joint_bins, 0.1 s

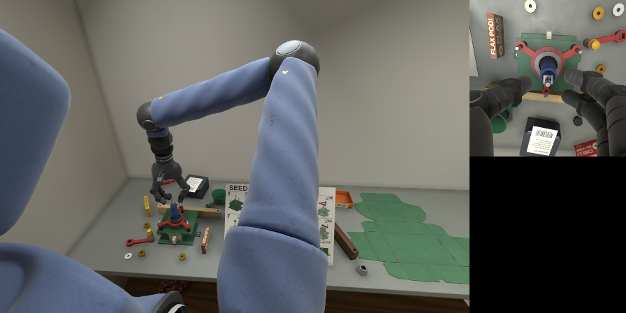R joints 117 7 -109 110 -66 20 96, 620 135 208, 0 0 -100, -11 99 0, 40, tips 0 -32 177, 15 30 178, -15 30 178. Torso joints 684. Base. Camera 10 -239 798, 84 16 -51, 19 -98 -1

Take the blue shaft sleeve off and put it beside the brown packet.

127 128 128 128 128 127 128 66 128 128 128 128 128 128 128 128 128 128 128 128 128
